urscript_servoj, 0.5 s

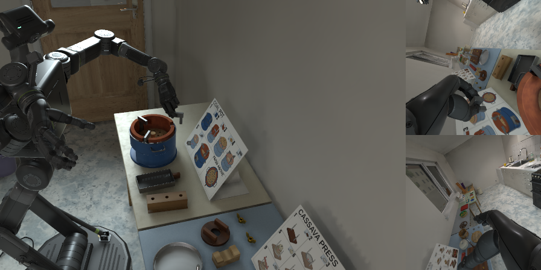R joints 43 121 6 133 77 -93 147, 299 -446 677, 88 -9 -46, -11 -99 -2, 96, tips 15 -12 123, 21 106 124, 4 106 125, -13 107 122, -28 104 102. L joints 81 72 -90 105 121 -40 -85, 472 251 294, 49 -12 -86, 3 99 -13, 7, tips 15 -35 124, 25 -56 126, 7 -58 125, -10 -42 56, -22 -42 51. Torso joints 373. Base. Camera 540 -1094 1194, 4 80 -60, 100 -1 5
servoj([0.7549, 2.1183, 0.1057, 2.3268, 1.3484, -1.6282, 2.5708]) # right
rq_move(0) # right
set_thumb([0.015, -0.012, 0.123]) # right
set_index([0.021, 0.106, 0.124]) # right
set_middle([0.004, 0.106, 0.125]) # right
set_ring([-0.013, 0.107, 0.122]) # right
set_little([-0.028, 0.104, 0.102]) # right
servoj([1.4153, 1.2491, -1.5627, 1.8273, 2.1093, -0.7010, -1.4885]) # left
rq_move(236) # left
set_thumb([0.015, -0.035, 0.124]) # left
set_index([0.025, -0.056, 0.126]) # left
set_middle([0.007, -0.058, 0.125]) # left
set_ring([-0.010, -0.042, 0.056]) # left
set_little([-0.022, -0.042, 0.051]) # left
set_torso([0.373])
set_base([0.000, 0.000, 0.0000])

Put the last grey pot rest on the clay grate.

servoj([0.7541, 2.1178, 0.1051, 2.3266, 1.3474, -1.6279, 2.5712]) # right
servoj([1.2815, 1.4951, -1.6157, 1.9337, 2.0020, -0.4546, -1.4102]) # left
rq_move(255) # left
set_thumb([0.016, -0.052, 0.119]) # left
set_index([0.022, -0.047, 0.123]) # left
set_middle([0.006, -0.051, 0.122]) # left
